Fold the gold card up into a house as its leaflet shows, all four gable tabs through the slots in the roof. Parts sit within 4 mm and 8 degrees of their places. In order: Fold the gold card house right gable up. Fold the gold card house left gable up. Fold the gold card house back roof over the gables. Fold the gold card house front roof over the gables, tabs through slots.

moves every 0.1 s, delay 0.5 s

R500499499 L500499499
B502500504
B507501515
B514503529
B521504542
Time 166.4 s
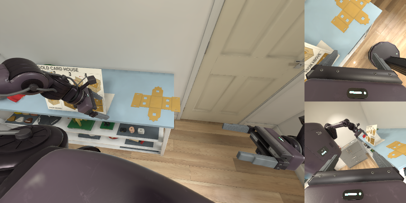C551 R556585281403507523524544587110e615583185 L442615332534590526545509411110e380528253

B527505554
B531506563
R499500500 B534507568
B535507571
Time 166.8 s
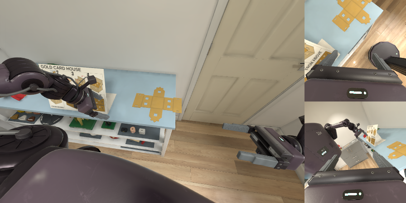C551 R556585281403507523524544587110e615583185 L443615332534590526545509411110e380528255

B535507571
B533507567
B530506561
B525505552
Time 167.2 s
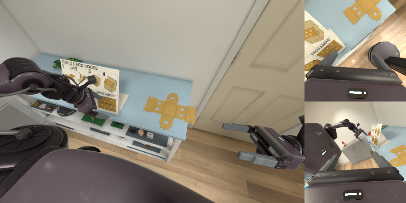C551 R556585281403507523524544587110e614583181 L442615332534590526545509411110e380528255

B520504541
B514503528
B507501514
hold
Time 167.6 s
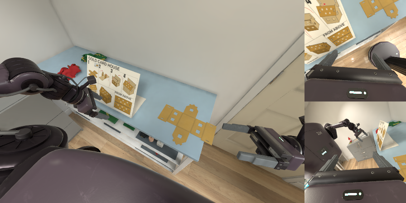C551 R556585281403507523524544587110e614583181 L442615331534590526545509411110e380527254

L500499497
hold
hold
hold
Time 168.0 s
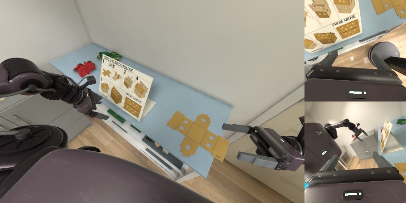C551 R556585280403507523524544587110e615583184 L442615331535590526545508411110e380527252

hold
hold
hold
hold
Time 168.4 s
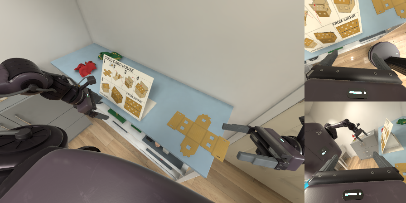C551 R556585281403507523524544587110e615583186 L442615332534590526545509411110e380527254

R498508502496505498488 L509504499497493499460
R497516505492510495500 L520509499493486498460
R496521507490513493500 L528513499491482497460
R495525508488515492500 L532515498490479497500
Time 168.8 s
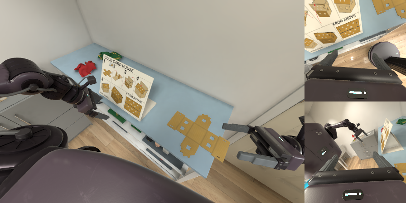C551 R556585281403507523524544587110e615583185 L442615331534590526545509411110e380528253

R495527508488516492500 L534515497489477496500
R496526508488516492500 L534515497489476496460
R496526507488516492500 L535515497489476496467
R496527507488516492500 L535515498488477496500
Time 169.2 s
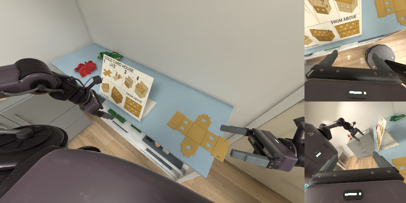C551 R555590283406514532535549580110e614585183 L448618331533591524557501418110e379530259

R497527507487516492500 L535515498488477497500
R497527506487516492500 L535515497489476497500
R498526506488516492500 L535515497489476496500
R498526505488516492500 L534515497489477496500
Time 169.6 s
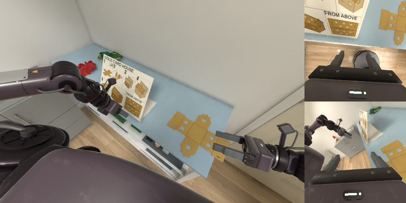C551 R553601287419532549558557558098e609588178 L463625330530593520582486444061e379540280

R497526504487516491500 L535515497489477497500
R497526504487516491500 L535515497489476497500e532526527
R498526505487516492500 L535515498489476496500
R498526504487516492500 L535514498489477496500
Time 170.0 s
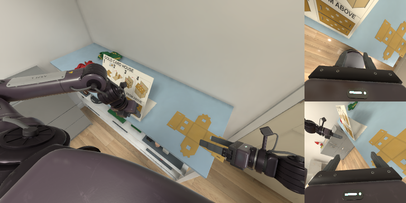C551 R552614290437551558575558530098e608589176 L479632329529595513594474480050e387557300

R497526503488516492500 L535514498488477496500
R497525503488515492500 L535514498489477496500
R497523503489514493500e494513551 L531513497490479496500
R497519503490512493500e502500552 L527511498491481497500
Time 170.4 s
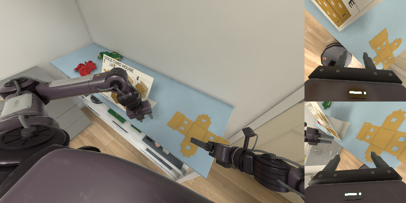C551 R551626293459569559586551499098e609593184 L495639328530595507593469519050e400570313

R497517502491511494500e510483556 L525510498492483497500
R497516501491510495500e516468557 L523509498493485497500
R498515500492510495500e514460557 L521508498494486498500
R499514500492510495500e507458556 L521508499494487498500
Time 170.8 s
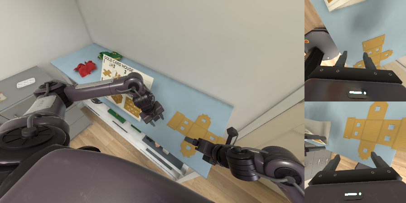C551 R549637295481583552587539470098e606603201 L510646327534594502578471555050e413580319

R499514499492509495500e499461552 L520508499494487498500
R499513499492509496500e493467545 L518507499494488498500
R500508499495506497500e493480528 L511504498497492498500
Re497493510 L504500498
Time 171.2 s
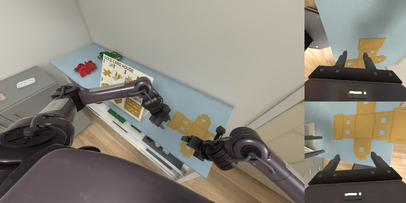C551 R548645296496591542584526452098e610597224 L521651327537593499560477576050e421586320

hold
hold
hold
hold
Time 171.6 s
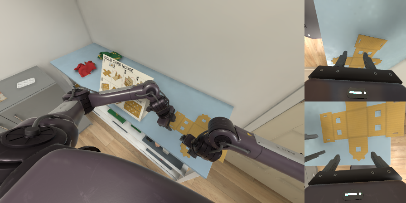C551 R548651296506594532578516439098e611580246 L529654326539592498546483587050e428591320

R499509500494500502500e499496503
R500518500488499503500e497492508
R501521500485499503500e495492512
R501521500485499504500e492492514
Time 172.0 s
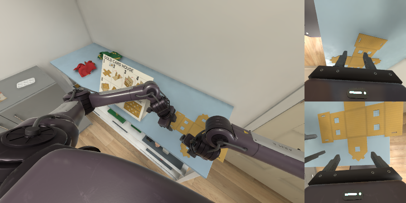C551 R548651296508595531577514438098e610578249 L530654326540592498543482588050e428591320

R500522500487499504500e492494513
R500523499489499503500e491496513
R500520499493500501500e492496511
R500515499e494494509
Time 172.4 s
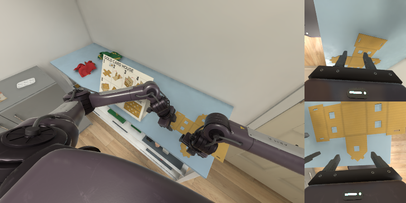C551 R548657297505598519577508437098e609577251 L530654326540592498543482588050e428591320

R500508499
hold
R501502498500500500500
L500500500
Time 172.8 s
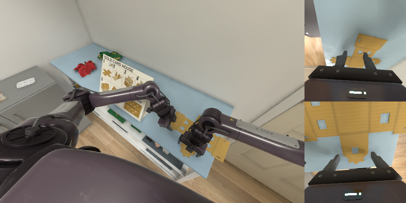C551 R548667297500600500578500437098e606574257 L530654326540591498543482588050e428591320

hold
R501502499500500500497
hold
hold
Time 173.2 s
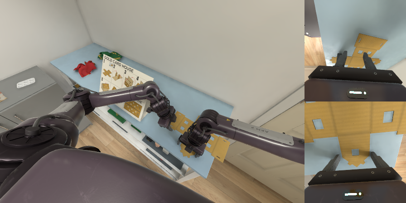C551 R548670297500600500577500437098e605573259 L530654326540591498543482588050e428591320

hold
hold
R500502498500500500497
hold
R500502498500500500497
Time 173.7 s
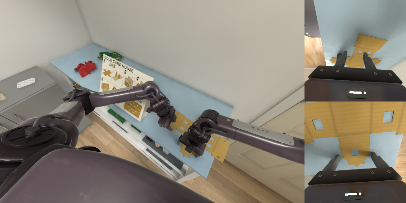C551 R549670297500600500578500437098e605573259 L530654326540591498543482588050e428591320

hold
R500502498500500500497
hold
R500502499500500500497
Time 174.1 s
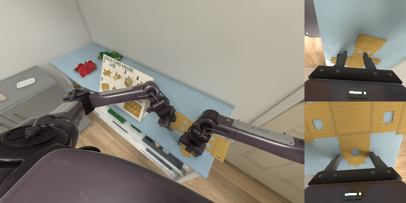C551 R549670297500600500578500437092e605573259 L530654326540591498543483588050e428591320

hold
hold
R500502498500499500500 L501500499499500499500
R497501492500496500500 L508506495494501495500
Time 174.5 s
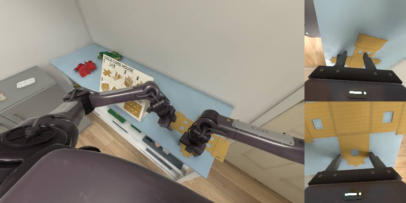C551 R549670297500600500578500437087e605573259 L530654326540591498543482588050e428591320

R494501484500492500500 L515513491488501491500
R491501477500489500500 L517516488486502489500
R490501475500488500500 L517516488486502489500
R490501477499490501500 L517516489488501489500
R493501483499492500500 L516516490490501490500
R496501490 L512516493493500494500
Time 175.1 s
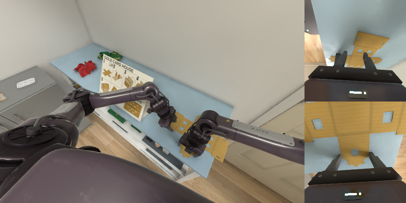C551 R548669295500600500580500440087e605573259 L532656325545589492543486589050e428592319

R498500495500499500500 L508514495
R500497498 L504508497500500500500
R500492499
R501486502e501485505
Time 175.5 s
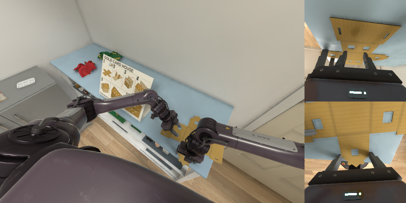C551 R544669286500600500589500454087e606573257 L540664320558577474544498590050e430598316

R502482504e500477508
R504480507e502478505
R505480511e501479504
R507482515e499478505
